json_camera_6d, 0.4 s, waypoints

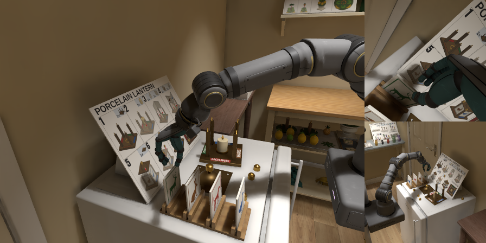R -29 103 585, 8 93 37, -91 -9 42, 21, tips 13 22 104, 18 55 105, 3 57 105. Base. Camera 459, -3 -92 -40
{"arm": {"position": [-0.029, 0.103, 0.585], "rotation": [-0.418, 0.366, -0.832, -0.905, -0.088, 0.416], "gripper": 0.021, "thumb": [0.013, 0.022, 0.104], "index": [0.018, 0.055, 0.105], "middle": [0.003, 0.057, 0.105]}, "base": [0.000, 0.000, 0.000]}

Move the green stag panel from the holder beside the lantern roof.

{"arm": {"position": [-0.029, 0.109, 0.588], "rotation": [-0.416, 0.368, -0.832, -0.906, -0.087, 0.414], "gripper": 0.022, "thumb": [0.013, 0.022, 0.104], "index": [0.018, 0.057, 0.105], "middle": [0.003, 0.057, 0.105]}, "base": [0.000, 0.000, 0.000]}
